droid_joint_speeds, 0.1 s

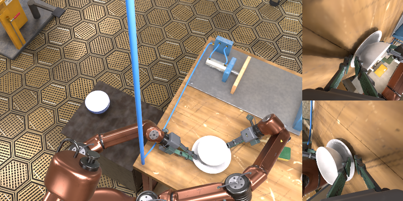R joints 97 124 -112 55 -38 108 -58, 314 -710 928, 7 57 -82, 14 -82 -56, 17. L joints 113 -10 -75 53 -45 50 54, 310 -510 926, -46 -66 -60, -4 -66 75, 16. Torso joints 206. Camera -137 -175 2485, 46 -13 -88, -27 -96 0

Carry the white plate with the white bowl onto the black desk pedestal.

[0.00, 0.01, 0.00, 0.01, 0.00, -0.01, 0.01, 1.00, -0.02, 0.01, 0.00, 0.02, -0.02, -0.03, -0.03, 1.00, 0.000]
